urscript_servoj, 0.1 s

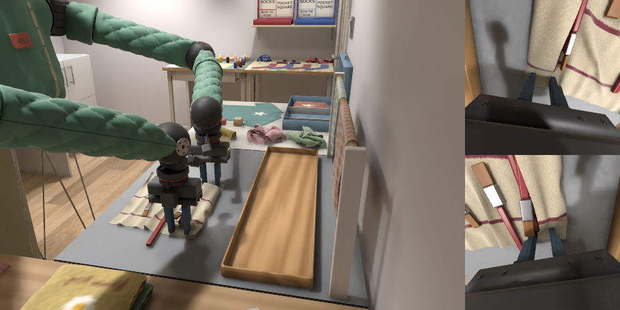R joints 86 61 -112 114 -105 66 -28, 663 -348 15, 3 0 -100, 99 -11 3, 27. L joints 73 18 -95 97 -110 81 -14, 698 -114 15, 3 -1 -100, -99 10 -3, 27. Torso joints 716. Base. Camera 875 -1063 494, -11 92 -38, 99 12 -1
servoj([1.5021, 1.0722, -1.9627, 1.9859, -1.8304, 1.1528, -0.4857]) # right
rq_move(193) # right
servoj([1.2705, 0.3123, -1.6520, 1.6976, -1.9156, 1.4197, -0.2517]) # left
rq_move(191) # left
set_torso([0.716])
set_base([0.000, 0.000, 0.0000])

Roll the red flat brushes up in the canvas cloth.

servoj([1.5017, 1.0728, -1.9628, 1.9861, -1.8290, 1.1528, -0.4863]) # right
rq_move(200) # right
rq_move(198) # left
set_base([0.000, 0.000, -0.0001])
